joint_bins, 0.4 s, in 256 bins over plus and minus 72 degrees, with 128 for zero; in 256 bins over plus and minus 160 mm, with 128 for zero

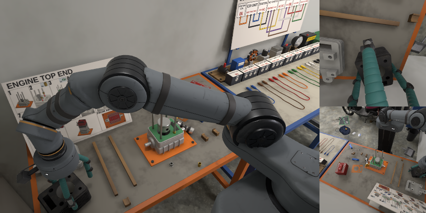R joints -11 -49 64 63 -18 62 84, 460 442 47, 1 -2 -100, -65 -76 1, 107. Torso joints 788. Base. Camera 35 383 684, 65 -39 -65, -50 -86 2

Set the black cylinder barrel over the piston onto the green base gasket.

140 117 110 146 128 128 88 195 128 128 128 128
